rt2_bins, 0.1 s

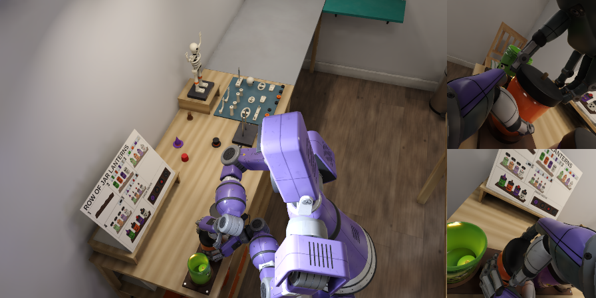R 389 -69 135, 4 0 -100, 83 -56 3, 81, tips 10 -1 125, 22 94 127, 6 96 125, -13 94 121. L 393 -79 62, 89 -26 -38, -28 -96 1, 71, tips 14 -4 124, 20 -89 125, 5 -91 125, -12 -92 121. Base. Camera 190 639 1552, 10 -63 -77, -99 -8 -6

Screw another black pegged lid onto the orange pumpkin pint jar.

0 128 128 129 128 127 126 78 128 128 128 128 128 128 128 128 128 128 128 128 128 128 128 128 128 128 109 128 128 128 128 128 128 128 128 128 128 128 128 128 128 128
